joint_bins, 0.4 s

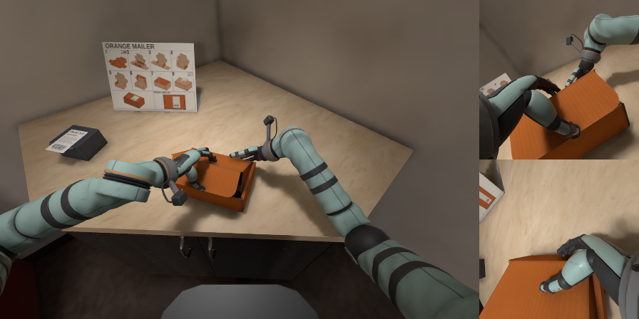R joints 38 15 -21 92 81 -90 133, 512 16 87, -6 97 -22, 52 -16 -84, 63, tips 12 1 105, 17 77 105, 4 78 105. L joints 37 54 -39 140 53 -78 88, 403 87 146, 19 -39 -90, -91 28 -31, 71, tips 13 3 104, 18 -80 105, 3 -82 105. Torso joints 315. Base. Head 0 45. Camera 102 2 533, 67 0 -74, 0 -100 0

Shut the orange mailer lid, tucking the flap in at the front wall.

128 128 128 129 128 128 129 198 128 128 128 128 128 128 128 128 129 167 120 114 87 190 110 126 180 127 127 129 128 128 128 128 129 129 128 128 128 128 128 128
